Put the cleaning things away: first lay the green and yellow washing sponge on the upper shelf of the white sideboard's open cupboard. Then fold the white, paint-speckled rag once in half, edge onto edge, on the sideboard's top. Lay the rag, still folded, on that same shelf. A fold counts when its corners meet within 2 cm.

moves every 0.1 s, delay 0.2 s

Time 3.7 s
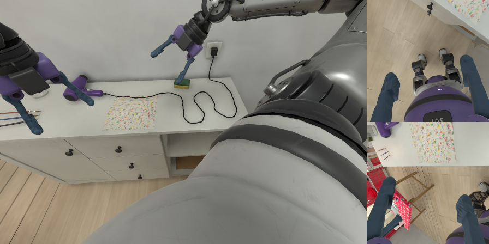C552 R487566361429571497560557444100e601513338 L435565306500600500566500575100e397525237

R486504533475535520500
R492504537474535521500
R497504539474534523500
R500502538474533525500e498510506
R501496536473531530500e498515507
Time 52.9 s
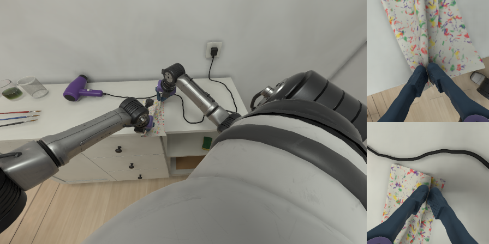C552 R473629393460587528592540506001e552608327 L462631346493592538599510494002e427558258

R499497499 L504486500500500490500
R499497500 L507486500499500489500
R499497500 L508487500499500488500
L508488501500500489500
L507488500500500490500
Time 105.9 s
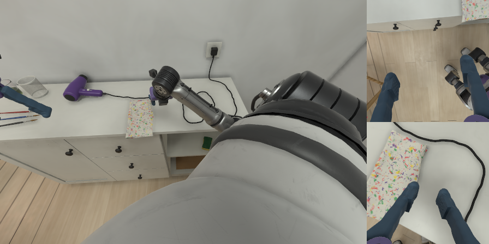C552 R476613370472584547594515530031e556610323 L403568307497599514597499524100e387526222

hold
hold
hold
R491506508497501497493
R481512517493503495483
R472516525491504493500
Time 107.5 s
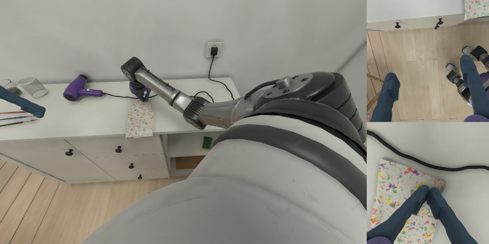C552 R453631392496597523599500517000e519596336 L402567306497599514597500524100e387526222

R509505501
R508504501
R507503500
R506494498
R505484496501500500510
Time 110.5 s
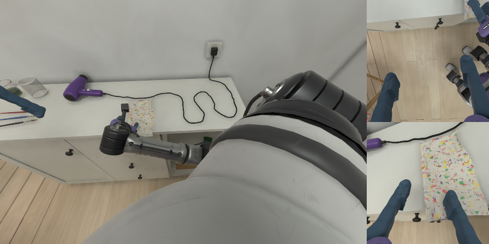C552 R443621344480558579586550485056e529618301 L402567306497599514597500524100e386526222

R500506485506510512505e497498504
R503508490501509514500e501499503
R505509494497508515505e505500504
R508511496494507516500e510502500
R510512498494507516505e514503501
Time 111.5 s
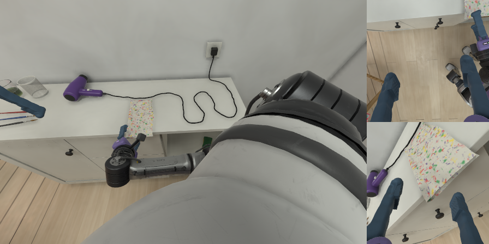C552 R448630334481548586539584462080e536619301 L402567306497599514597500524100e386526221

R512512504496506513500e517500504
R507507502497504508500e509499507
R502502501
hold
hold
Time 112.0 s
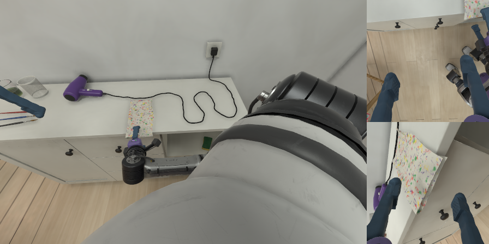C552 R454636336478550584512586451084e545619300 L402567306497599514597500524100e386526221

R498502510e499500497
R495504520e498501494
R495505522e497501492
R495504518501500499473e496502491
R498502510e498502490
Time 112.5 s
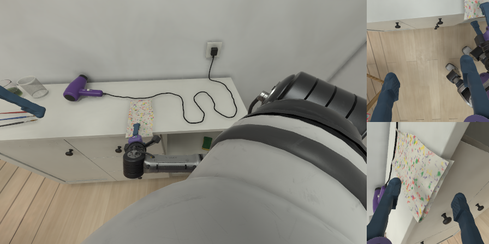C552 R453638342479550584513586451084e545620299 L402567306497599514597500524100e386526221

R500500501500499500460e501502489
R501499495500499500460
R502499493500500500460
R502498493500500500467
R501496494
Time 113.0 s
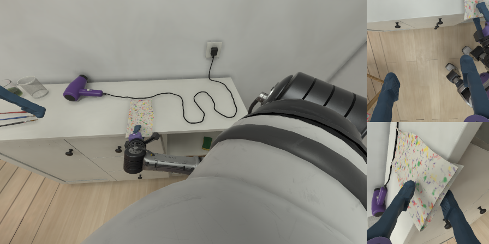C552 R452638344478550584514587452037e544621294 L402567306497599514597500524100e386526222

R501498496e501499508
Re500497519
R500499500500500500495e500496521
R501498498500501500495e500498509
R502497496e500501496
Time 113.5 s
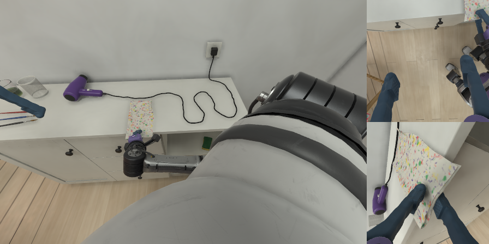C552 R453637342478550584514587452005e545620296 L402567306497599514597500524100e387526221

R500497497e500502494
R500498499
hold
R500500500
hold
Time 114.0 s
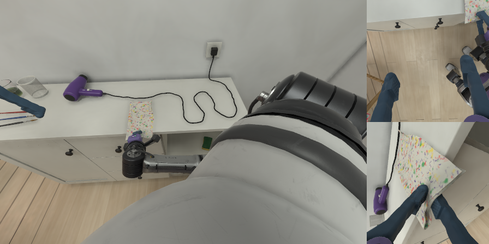C552 R453636340479550584513587452002e544620297 L402567306497599514597500524100e386526221

hold
hold
hold
hold
hold
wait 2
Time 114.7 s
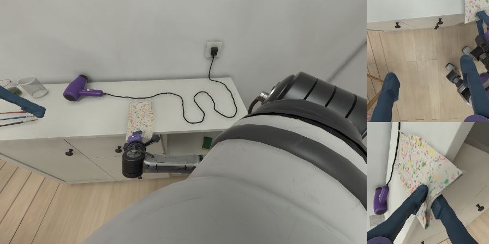C552 R453636340479550584513587452002e544620297 L402567306497599514597500524100e386526221

hold
hold
hold
hold
hold
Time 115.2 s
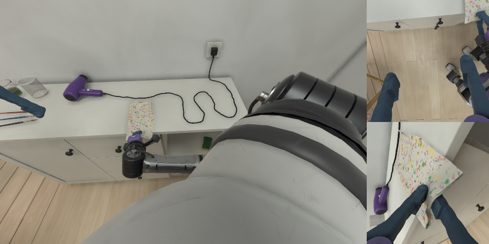C552 R453636340479550584513587452002e544620297 L402567306497599514597500524100e386526222

hold
hold
hold
hold
hold
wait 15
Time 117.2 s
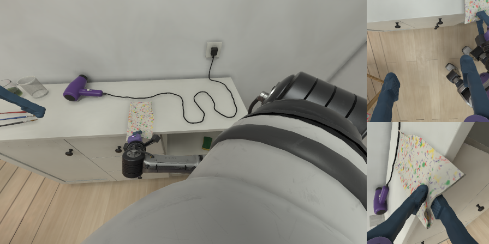C552 R453636340479550584513587452002e544620297 L402567306497599514597500524100e386526222

hold
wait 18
R500488500
R500476500
R500471500
R499470498500499500500e493499504
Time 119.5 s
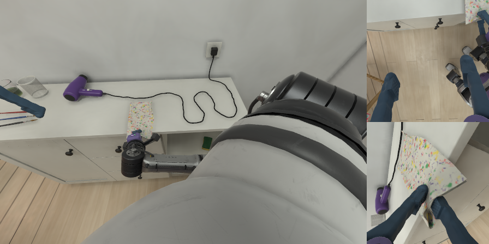C552 R453632340479550584513587452002e544620297 L402567306497599514597500524100e386526221

R498468496499495499500e495498508
R497465494497490499500e497497509
R495463491496486498500e496497510
R494462490496485498500e492497512
R494462489496485498500e488496512
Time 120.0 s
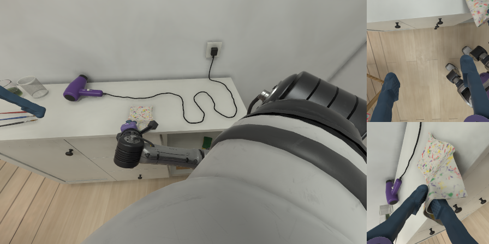C552 R452612337468554578522584451002e541619301 L402567306497599514597500524100e386526222

R494462489496484498500e484495512
R495463489496484498500e480494511
R495466490496486498500e477494511
R496473491497489498500e479493508
R497481494498492499500e484494505
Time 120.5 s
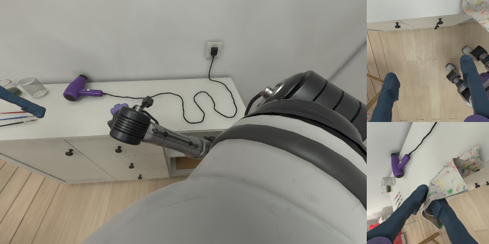C552 R449593332451560563537580453002e534617306 L402567306497599514597500524100e386526222

R498490497499496500500
hold
R500500500
hold
hold
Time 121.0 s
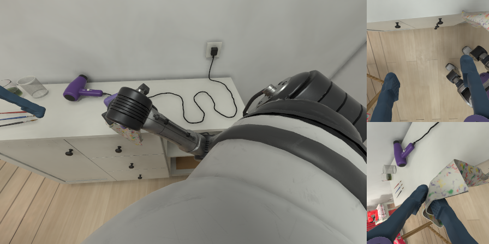C552 R448586330446562556543578455002e527615309 L402567306497599514597500524100e387526221

hold
hold
hold
hold
hold
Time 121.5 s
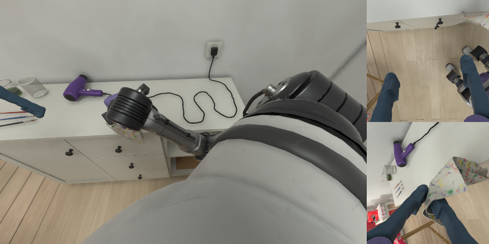C552 R448587330446562557543578455002e527615309 L402567306497599514597500524100e386526222

hold
hold
hold
hold
hold
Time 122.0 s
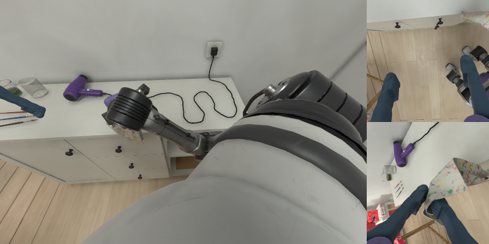C552 R448587330446562557543578455002e527615309 L402567306497599514597500524100e386526222

hold
hold
hold
hold
hold
hold
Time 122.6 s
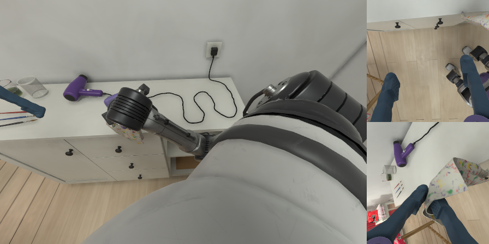C552 R448587330446562557543578455002e527615309 L402567306497599514597500524100e386526222

hold
hold
R500503500e499503501 L500503500e500505501
R500509500e499509501 L500509500e500511501
R500516501e499516500 L500516500e500516501
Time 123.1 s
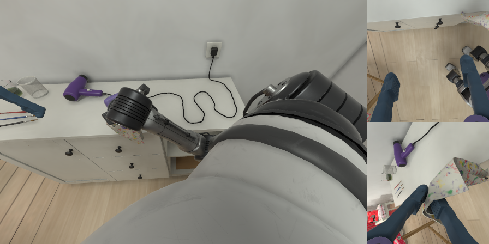C552 R448587330446562557543578455002e527615309 L402567306497599514597500524100e386526222

R500522501e501520500 L500521500e500521500
R500526500e504522499 L500526500e500524500
R500526500e504522498 L500527500e500524500
R500523500e501521499 L500523500e500522500
R500520500e499520500 L500520500e500520500
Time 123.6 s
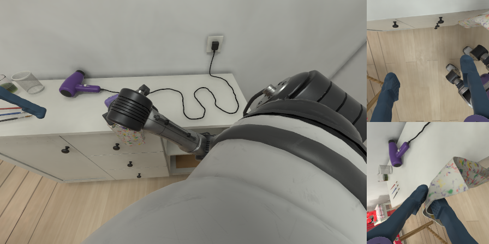C552 R448588330446562557543578455002e528615309 L402568306497599514597500524100e386527222

R500519500e499520500 L500519500e500520501
R500520500e499520500 L500520500e500520501
R500521500e500521500 L500521500e500521500
R500521500e500521500 L500522500e500521500
R500520500e499520500 L500521500e500520500
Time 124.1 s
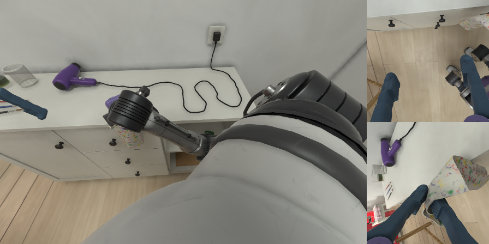C552 R448588330446562557543578455002e529615309 L402569306497599514597500524100e386527222

R500520500e499520500 L500519500e500520500
R500520500e499520500 L500519500e500520501
R500517500e496519501 L500517500e501519501
R500511500e493515502 L500511500e501514501
L500504500
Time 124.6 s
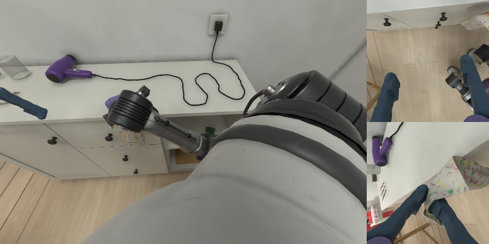C552 R448588330446562557543578455002e529615309 L402569306497599514597500524100e386527222

hold
hold
hold
hold
hold
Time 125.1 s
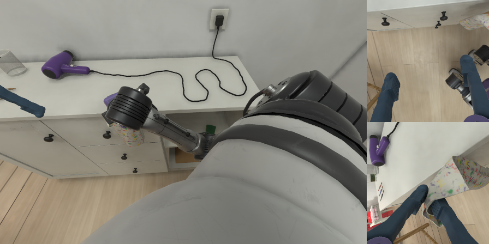C552 R448586330446562557543578455002e527615309 L402567306497599514597500524100e386526222

hold
hold
hold
hold
hold
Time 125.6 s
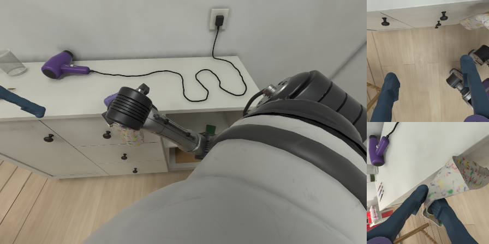C552 R448586330446562557543578455002e527615309 L402567306497599514597500524100e386526222

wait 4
R509511500497495497500
R518522501495491494500
R524529503494488493500
R527533504494487492500e549503503
R528533505496489494500e552500502
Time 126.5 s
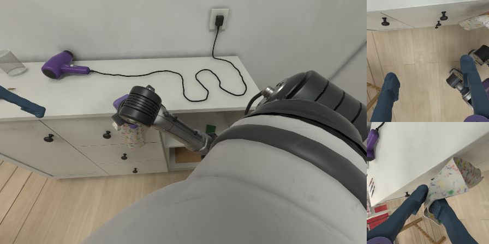C552 R453593330445568548551573455002e533616309 L402567306497599514597500524100e386526222

R527531506498494496500e551498496
R523526508502503501500e547498486
R520522509507511506500
R519520509509513507500
R519520510509514507500
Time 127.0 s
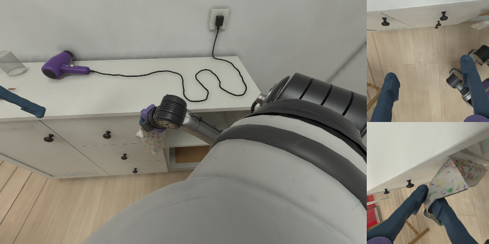C552 R467609334445572542558570458002e560616307 L402567306497599514597500524100e386526222

R520521511509514508500
R521520510509514508500
R521519511509514508500e523492467
R520519512509514508500e517493468
R520518513509514508500e509495467
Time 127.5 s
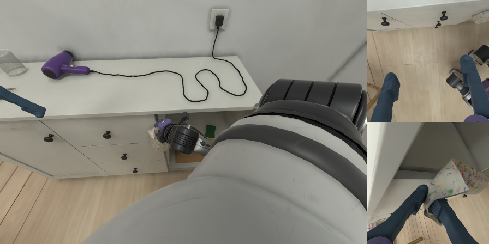C552 R478620339450555567536583458002e580614289 L402567306497599514597500524100e386526222

R519515515509513507500
R521514522509511506500
R524513530508510505500e500498481
R525509538507508504500e492501479
R525505544507506502500e483505479
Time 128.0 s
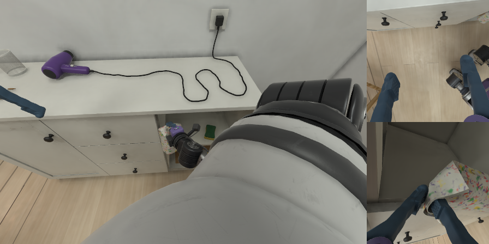C552 R490629349462536585515593467002e585611273 L402567306497599514597500524100e386526222

R524503547507505502500e476508483
R523501548507505502500e470510489
R522500548506506502500e465512495
R520500548506506502500e460513502
R513501548506504502500e463513512
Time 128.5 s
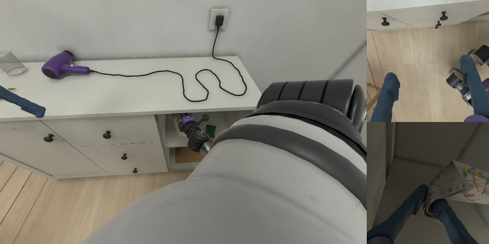C552 R503632374470523593508597478002e575614264 L402567306497599514597500524100e386526222

R506501547505503502500e470511524
R499500545505501501500e472509530
R493499544504500501500e471508531
R489499542504500501500e471506533
R488499542504500501500e471502534
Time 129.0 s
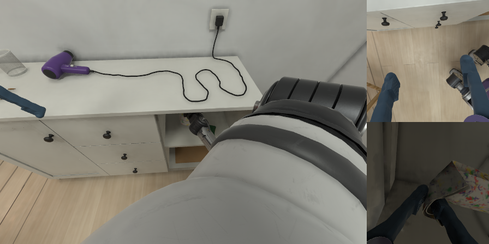C552 R507633399474513596504599488002e558620273 L402567306497599514597500524100e386526222

R488500541503499501500e468499533
R489500538503499501500e467497531
R490500531
R492501524
R494502522
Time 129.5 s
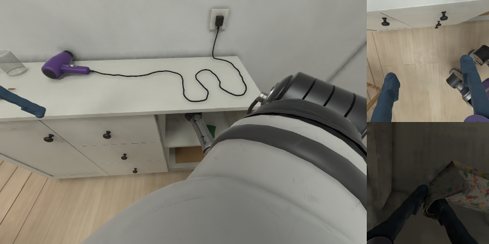C552 R501633421473506596502600494002e540621290 L402567306497599514597500524100e386526222

R494503521500500500500
R494503520
R495503517
R497501510
R499500504
